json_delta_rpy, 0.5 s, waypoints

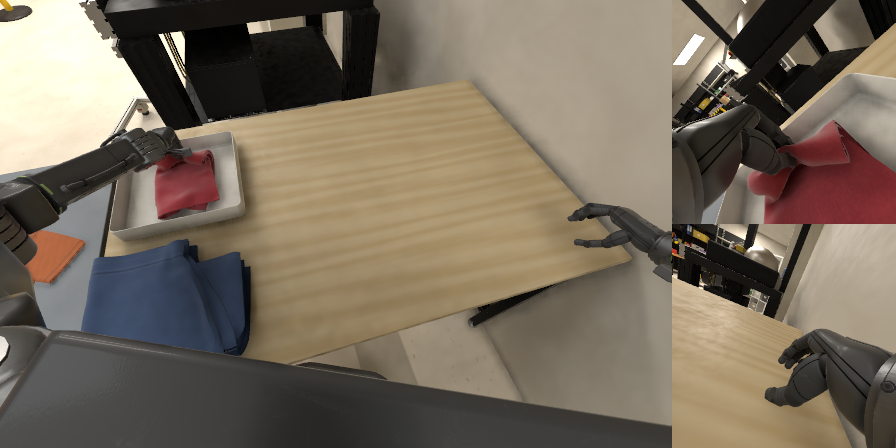R 485 -446 102, 26 44 -86, 91 20 37, 37, tips 13 15 105, 17 64 106, 4 64 106, -11 64 102, -23 66 92. L 623 510 58, 26 12 -96, -88 -38 -29, 3, tips 10 -28 105, 19 -42 106, 3 -44 108, -11 -40 103, -23 -39 92. Base. Head 8 58. Camera 121 9 602, 52 7 -85, 14 -99 0

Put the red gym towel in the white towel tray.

{"right": {"position": {"x": 0.0, "y": 0.1, "z": 0.2}, "thumb": {"thumb_x": -0.2, "thumb_y": 0.0, "thumb_z": 0.0}, "index": {"index_x": 0.0, "index_y": -0.1, "index_z": 0.0}, "middle": {"middle_x": 0.0, "middle_y": -0.1, "middle_z": 0.0}, "ring": {"ring_x": 0.0, "ring_y": 0.1, "ring_z": 0.0}, "little": {"little_x": 0.3, "little_y": -0.1, "little_z": -0.2}}, "left": {"position": {"x": 40.7, "y": 17.8, "z": 19.2}, "rotation": {"roll": -1.6, "pitch": 3.3, "yaw": -0.1}, "grip": 0.00, "thumb": {"thumb_x": 7.5, "thumb_y": -38.8, "thumb_z": -21.9}, "index": {"index_x": -4.4, "index_y": 22.5, "index_z": -12.9}, "middle": {"middle_x": 2.1, "middle_y": 16.1, "middle_z": -8.9}, "ring": {"ring_x": 0.9, "ring_y": 1.2, "ring_z": -0.3}}, "base": {"forward": -0.3, "left": 0.1, "turn_left": -0.1}, "head": {"pan": 0.2, "tilt": 0.0}}
